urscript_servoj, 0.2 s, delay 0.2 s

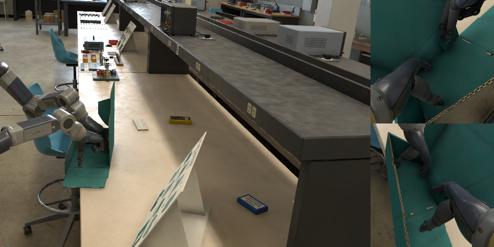R joints 80 62 -95 108 67 -49 -8, 471 -229 929, 12 7 -99, 82 55 14, 96, tips 15 -12 123, 24 106 124, 7 106 126, -10 40 67, -21 39 60. L joints -1 42 -54 85 14 -82 36, 496 -75 900, -4 2 -100, -93 36 4, 94, tips 15 8 124, 21 -101 126, 4 -101 125, -12 -101 121, -28 -99 105. Torso joints 606. Base. Camera 279 -1758 1623, 33 88 -33, 94 -33 7
servoj([1.3977, 1.0772, -1.6572, 1.8809, 1.1650, -0.8576, -0.1361]) # right
rq_move(0) # right
set_thumb([0.015, -0.012, 0.123]) # right
set_index([0.024, 0.106, 0.124]) # right
set_middle([0.007, 0.106, 0.126]) # right
set_ring([-0.010, 0.040, 0.067]) # right
set_little([-0.021, 0.039, 0.060]) # right
servoj([-0.0240, 0.7381, -0.9392, 1.4794, 0.2437, -1.4238, 0.6367]) # left
rq_move(6) # left
set_thumb([0.015, 0.008, 0.124]) # left
set_index([0.021, -0.101, 0.126]) # left
set_middle([0.004, -0.101, 0.125]) # left
set_ring([-0.012, -0.101, 0.121]) # left
set_little([-0.028, -0.099, 0.105]) # left
set_torso([0.606])
set_base([0.000, 0.000, 0.0000])

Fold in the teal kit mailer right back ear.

servoj([1.3944, 1.2355, -1.5129, 1.8447, 1.5726, -1.0645, -0.4916]) # right
set_middle([0.007, 0.108, 0.125]) # right
set_ring([-0.010, 0.040, 0.066]) # right
set_little([-0.021, 0.039, 0.059]) # right
servoj([-0.0364, 0.7462, -0.9302, 1.4280, 0.2890, -1.4326, 0.6204]) # left
rq_move(1) # left
set_middle([0.004, -0.106, 0.127]) # left
set_base([0.000, 0.000, 0.0003])
